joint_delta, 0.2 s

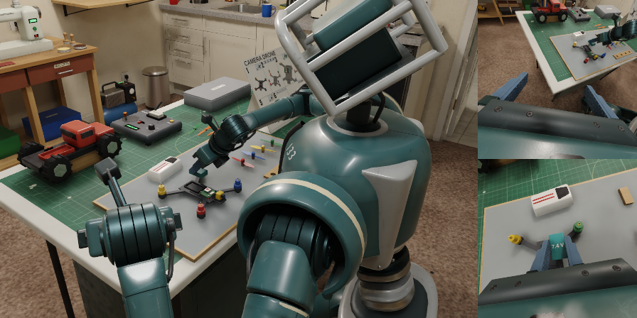R joints 74 52 -84 125 -141 85 84, 488 -203 81, 63 -10 -77, -16 -99 0, 29. L joints -8 57 58 143 -72 90 -2, 303 282 268, 59 -56 -58, -69 -72 -1, 110. Torso joints 325. Base. Camera -73 654 674, 39 -78 -48, -89 -45 1

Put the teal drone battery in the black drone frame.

R488448483493472531545473 L499497500502498500498500 T502 B500500500
